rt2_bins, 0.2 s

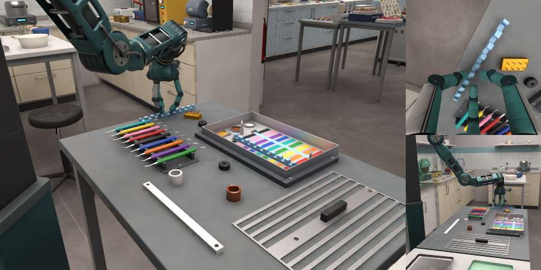R 560 -80 36, 0 0 -100, -67 -74 0, 26, tips 0 -21 153, 18 10 153, -19 11 152. Base. Camera -418 -412 402, 89 19 -42, 20 -98 -2

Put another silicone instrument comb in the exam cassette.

0 129 128 121 128 128 128 211 128 128 128 128 128 128 128 128 128 128 128 128
